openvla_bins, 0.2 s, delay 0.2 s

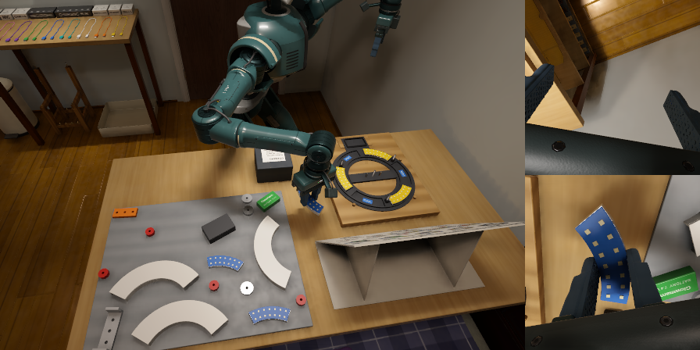R 136 69 858, -2 65 76, -85 39 -35, 29. L 435 -488 1120, -1 65 76, 44 -68 59, 110. Base. Camera 792, 1 -65 -76

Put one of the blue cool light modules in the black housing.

170 121 134 127 103 98 0 128 128 128 128 128 128 255 128 128 128
